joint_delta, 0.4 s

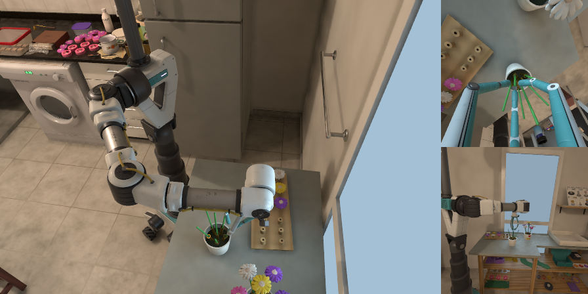R joints 91 31 -95 67 -85 103 -12, 563 -177 176, -26 -14 -96, -62 -73 27, 19, tips 0 -16 199, 14 9 200, -13 8 199. Torso joints 447. Base. Camera 907 -568 1127, -47 50 -73, 76 65 -5

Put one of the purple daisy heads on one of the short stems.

R522432518456507507525529t500484500i514507500m485508500 B500500500
